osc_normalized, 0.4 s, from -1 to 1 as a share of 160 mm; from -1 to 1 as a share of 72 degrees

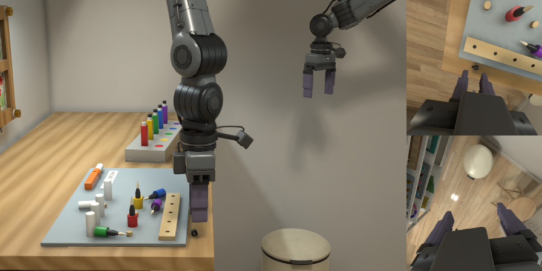R 80 -250 139, 0 0 -100, -17 -99 0, 94. L -139 587 49, 0 0 -100, 73 -68 0, 27. Base. Camera -761 1309 437, 63 -74 -25, -76 -65 0

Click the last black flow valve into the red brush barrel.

[0.000, 0.000, 0.000, 0.000, 0.000, 0.000, -1.00, -0.001, -0.008, -0.144, 0.001, -0.005, -0.015, 0.43, 0.000, 0.000, 0.000]
